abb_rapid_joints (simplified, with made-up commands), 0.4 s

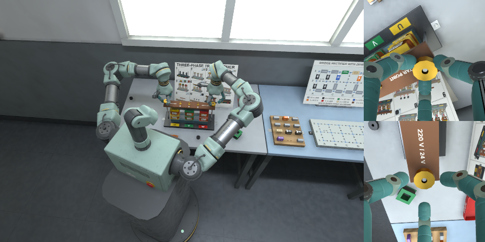R joints 116 26 -110 87 -98 101 -140, 537 -139 225, 0 0 -100, 96 -27 0, 46, tips 0 -31 147, 27 16 147, -27 16 146. L joints 102 34 -87 111 -116 117 148, 442 135 198, -2 0 -100, -33 95 1, 25, tips 0 21 146, 18 -10 145, -18 -10 146. Torso joints 316. Base. Camera -287 -358 1175, 52 28 -81, 43 -90 -3
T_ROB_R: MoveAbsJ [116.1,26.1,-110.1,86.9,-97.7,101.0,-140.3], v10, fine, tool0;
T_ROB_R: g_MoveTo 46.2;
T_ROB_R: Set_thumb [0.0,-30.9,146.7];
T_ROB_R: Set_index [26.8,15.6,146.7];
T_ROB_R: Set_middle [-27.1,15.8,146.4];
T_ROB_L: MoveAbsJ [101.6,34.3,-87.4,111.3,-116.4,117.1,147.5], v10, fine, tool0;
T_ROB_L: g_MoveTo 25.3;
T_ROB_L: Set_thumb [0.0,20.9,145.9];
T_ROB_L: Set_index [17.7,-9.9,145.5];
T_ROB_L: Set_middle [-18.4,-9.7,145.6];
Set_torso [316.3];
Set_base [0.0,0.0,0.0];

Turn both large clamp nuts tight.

T_ROB_R: MoveAbsJ [115.6,26.1,-110.3,87.1,-97.8,100.1,-145.8], v20, fine, tool0;
T_ROB_R: g_MoveTo 46.6;
T_ROB_R: Set_thumb [0.0,-31.4,146.7];
T_ROB_R: Set_index [26.9,15.5,146.6];
T_ROB_R: Set_middle [-27.2,16.0,146.3];
T_ROB_L: MoveAbsJ [101.6,34.3,-87.4,111.2,-116.4,117.1,147.5], v10, fine, tool0;
T_ROB_L: g_MoveTo 10.5;
T_ROB_L: Set_thumb [0.0,10.9,140.9];
T_ROB_L: Set_index [6.9,-2.1,139.7];
T_ROB_L: Set_middle [-7.0,-1.3,139.6];
